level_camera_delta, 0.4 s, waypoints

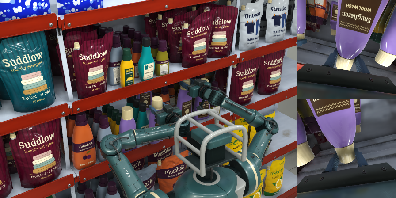R 185 843 1762, -59 0 81, -81 0 -59, 47. L 41 872 1566, -48 1 87, -87 0 -48, 51. Base. Camera 2121, 0 47 88, 100 0 0

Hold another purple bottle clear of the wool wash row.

R500499499501500500490 L483497442501489500491
